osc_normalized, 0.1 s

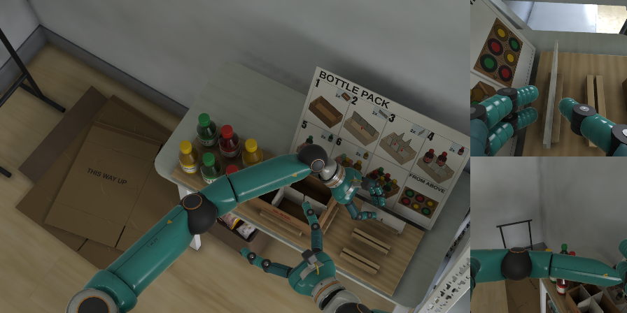R 385 -49 455, 47 85 -24, 88 -48 3, 126, tips 0 -75 146, 12 74 147, -12 74 147. L 653 -179 93, 6 -71 -70, -100 0 -8, 19, tips 0 18 146, 12 -18 147, -12 -18 147. Camera 2 -255 1768, 34 25 -91, 45 -89 -7

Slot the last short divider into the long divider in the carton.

[0.000, 0.000, 0.000, 0.000, 0.000, 0.000, -1.00, 0.000, 0.000, 0.000, 0.000, 0.000, 0.000, 0.000, 0.000, 0.000, 0.004, 0.001, -0.009, 0.000, 0.000, 0.000, 0.84, 0.000, -0.010, 0.000, 0.000, 0.009, 0.000, 0.000, 0.009, 0.000]
